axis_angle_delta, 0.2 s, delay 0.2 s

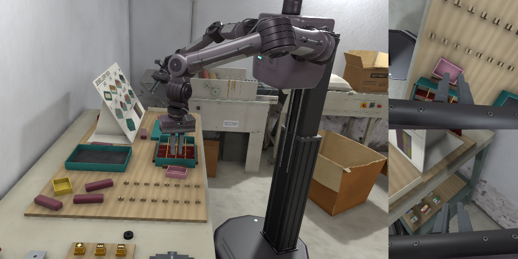R 456 -661 90, 60 37 -71, 53 -85 0, 13. L 556 197 124, 0 0 -100, 100 -1 0, 13. Base. Camera 828 1092 592, -32 -87 -38, -94 32 6

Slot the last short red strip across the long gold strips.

right position: 0.0 0.0 0.0
left position: 0.0 -0.1 0.0
base: -4.7 -10.7 12.2
